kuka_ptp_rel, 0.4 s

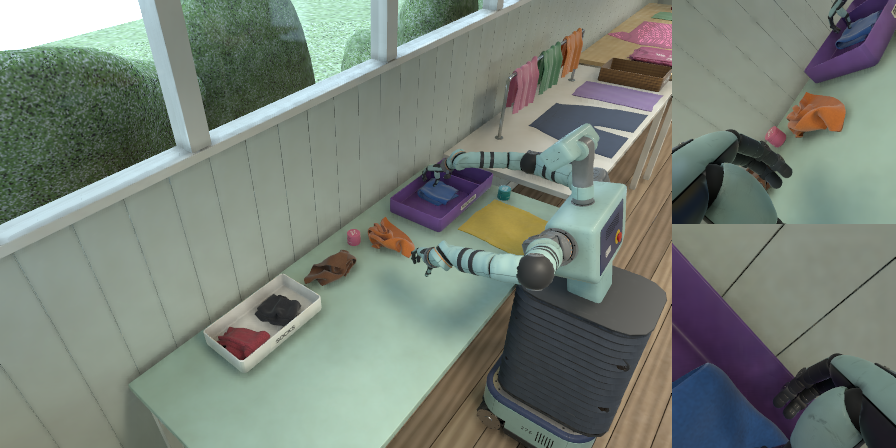R joints 82 45 -60 61 62 -57 59, 769 -216 56, 21 0 -98, 98 0 21, 38, tips 14 12 104, 17 62 105, 3 62 105. L joints 71 131 -74 128 141 -23 -26, 424 398 153, 18 -9 -98, -89 41 -20, 48, tips 12 -9 105, 18 -70 105, 3 -70 105. Torso joints 157. Base. Camera -207 1502 1267, 54 -59 -59, -76 -65 -5

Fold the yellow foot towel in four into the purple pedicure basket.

R: PTP_REL {A1 3.28, A2 3.39, A3 -0.16, A4 4.43, A5 4.64, A6 -5.22, A7 1.70}
R: GRIP(40.9)
R: SET_thumb({thumb_x 0.2, thumb_y -1.1, thumb_z -0.1})
R: SET_index({index_x 0.1, index_y 2.2, index_z 0.0})
R: SET_middle({middle_x 0.0, middle_y 3.7, middle_z 0.2})
L: PTP_REL {A1 -0.11, A2 -0.13, A3 -0.01, A4 -0.05, A5 -0.12, A6 0.09, A7 0.02}
